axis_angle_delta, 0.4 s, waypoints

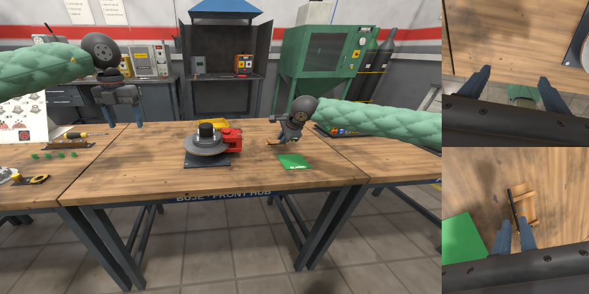R 763 -349 52, 50 0 -87, 87 0 50, 15. L 683 257 192, 0 0 -100, -6 -100 0, 80. Base. Head -6 31. Camera 150 -10 410, 85 -9 -53, -10 -99 0

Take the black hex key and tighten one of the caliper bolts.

right position: 1.8 0.2 -2.9; rotation: 0.29 0.94 -0.16 0.2
left position: 0.0 0.0 0.0
